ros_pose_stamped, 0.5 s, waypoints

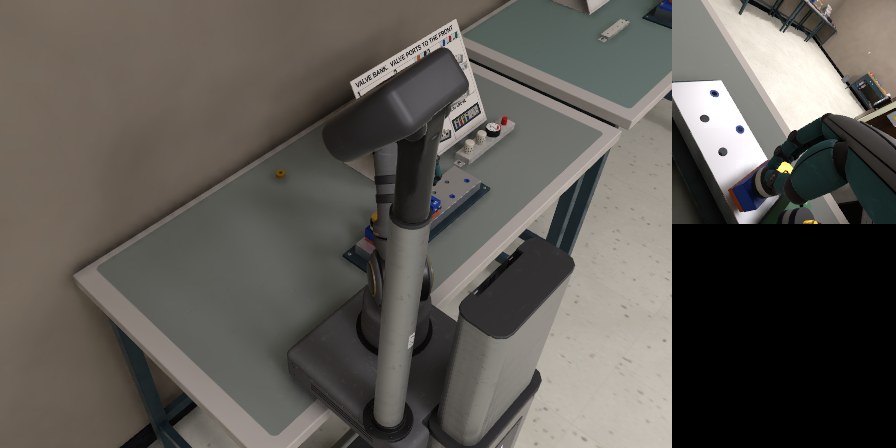R 277 -357 117, 0 -1 -100, -95 -33 0, 6, tips 14 31 103, 19 41 102, 6 57 107. Base. Camera -400 639 1173, 49 -50 -71, -72 -69 0
pose: {position: {x: 0.2768, y: -0.3574, z: 0.1173}, orientation: {x: 0.814, y: -0.580, z: 0.005, w: 0.005}}
gripper: {position: 0.0059}
thumb: {thumb_x: 0.0143, thumb_y: 0.0309, thumb_z: 0.1027}
index: {index_x: 0.0189, index_y: 0.0414, index_z: 0.1018}
middle: {middle_x: 0.0059, middle_y: 0.0572, middle_z: 0.1065}
base: {forward: 0.0000, left: 0.0000, turn_left: 0.000}

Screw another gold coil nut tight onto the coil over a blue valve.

pose: {position: {x: 0.2761, y: -0.3544, z: 0.1187}, orientation: {x: 0.813, y: -0.582, z: 0.003, w: 0.002}}
gripper: {position: 0.0157}
thumb: {thumb_x: 0.0142, thumb_y: 0.0245, thumb_z: 0.1031}
index: {index_x: 0.0196, index_y: 0.0497, index_z: 0.1032}
middle: {middle_x: 0.0062, middle_y: 0.0629, middle_z: 0.1056}
base: {forward: 0.0001, left: -0.0001, turn_left: 0.000}
